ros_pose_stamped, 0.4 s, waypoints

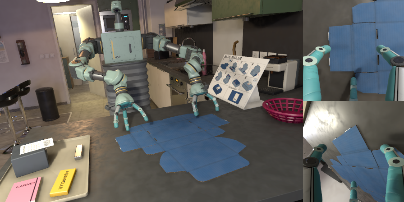R 720 -66 61, 59 8 -81, -53 79 -31, 142, tips 0 -80 147, 69 40 147, -69 40 147. L 675 323 43, 40 5 -91, 55 -81 20, 123, tips 0 70 147, 60 -35 146, -59 -34 147. Base. Camera 1639 -141 451, -94 19 -30, 22 97 -9
right_pose: {position: {x: 0.7195, y: -0.0659, z: 0.0610}, orientation: {x: -0.318, y: 0.895, z: -0.062, w: 0.306}}
right_gripper: {position: 0.1421}
right_thumb: {thumb_x: 0.0000, thumb_y: -0.0799, thumb_z: 0.1468}
right_index: {index_x: 0.0687, index_y: 0.0405, index_z: 0.1467}
right_middle: {middle_x: -0.0691, middle_y: 0.0403, middle_z: 0.1470}
left_pose: {position: {x: 0.6752, y: 0.3232, z: 0.0427}, orientation: {x: 0.929, y: 0.305, z: 0.204, w: 0.040}}
left_gripper: {position: 0.1228}
left_thumb: {thumb_x: 0.0000, thumb_y: 0.0703, thumb_z: 0.1468}
left_index: {index_x: 0.0603, index_y: -0.0349, index_z: 0.1465}
left_middle: {middle_x: -0.0592, middle_y: -0.0340, middle_z: 0.1471}
base: {forward: 0.0000, left: 0.0000, turn_left: 0.000}

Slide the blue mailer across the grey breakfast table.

right_pose: {position: {x: 0.6639, y: -0.0918, z: 0.0462}, orientation: {x: -0.288, y: 0.936, z: -0.045, w: 0.197}}
right_thumb: {thumb_x: 0.0000, thumb_y: -0.0800, thumb_z: 0.1468}
right_index: {index_x: 0.0698, index_y: 0.0424, index_z: 0.1457}
right_middle: {middle_x: -0.0690, middle_y: 0.0403, middle_z: 0.1471}
left_pose: {position: {x: 0.6293, y: 0.2987, z: 0.0354}, orientation: {x: 0.948, y: 0.278, z: 0.152, w: 0.034}}
left_gripper: {position: 0.1265}
left_thumb: {thumb_x: 0.0000, thumb_y: 0.0705, thumb_z: 0.1468}
left_index: {index_x: 0.0603, index_y: -0.0350, index_z: 0.1464}
left_middle: {middle_x: -0.0651, middle_y: -0.0343, middle_z: 0.1459}
base: {forward: 0.0001, left: -0.0001, turn_left: 0.000}
